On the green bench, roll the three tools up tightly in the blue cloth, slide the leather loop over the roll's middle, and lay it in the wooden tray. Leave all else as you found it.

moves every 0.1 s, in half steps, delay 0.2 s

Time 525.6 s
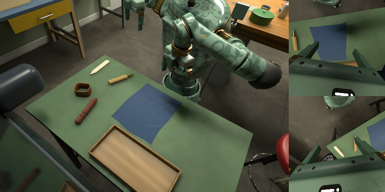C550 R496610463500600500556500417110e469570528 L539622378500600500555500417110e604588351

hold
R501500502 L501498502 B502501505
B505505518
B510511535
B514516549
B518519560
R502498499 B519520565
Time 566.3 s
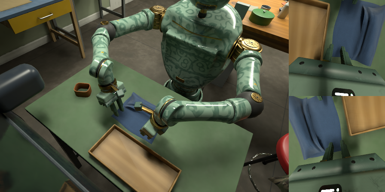C550 R486655356527594479440500420023e464610439 L513656336473594520560500580026e599612339

hold
hold
R502528503 L502528503
R502554503 L505556504
R501554502 L504556502
R501532502 L501532502
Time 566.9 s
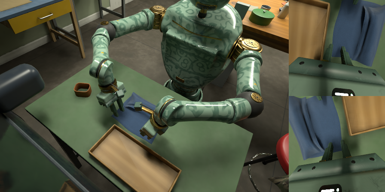C550 R486657356527594479440500420026e464611439 L513658336473594520560500580026e599613339

R501514502 L501512502
R501510502500500500497 L501510502500500500497
R500510500500500500496 L500510500502500499500
hold
R500510500503500501503
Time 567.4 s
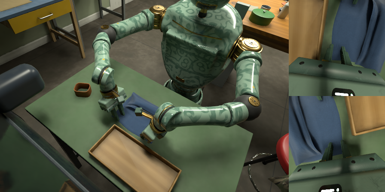C550 R486665357527594479440500420023e464615440 L513665336472594520560501580023e600617339

hold
hold
R502506503500500500500 L502508503500500500503
R504504507500500500495 L503506505500500500497
R504502507 L504506507
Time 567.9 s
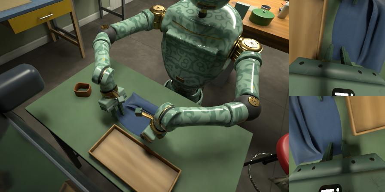C550 R486665357527594479440500420025e464615440 L513665336472594521560500580023e599617339

R504502507500500500495 L506506508501500497490
R504502507 L506506508
R504502507502500499495 L504506507500500500496
R503502505 L506506506500500500500
R505502504500500500497 L506506506502500499497
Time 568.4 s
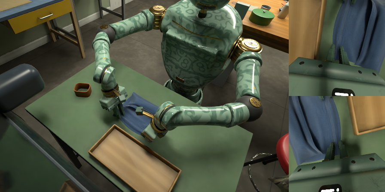C550 R487665358527594479440499420015e463615441 L514665337473594520560500580015e601617338

R503502505 L504506507
R503502505 L503506505501500497495
R503502505 L505506504
L505506504
hold
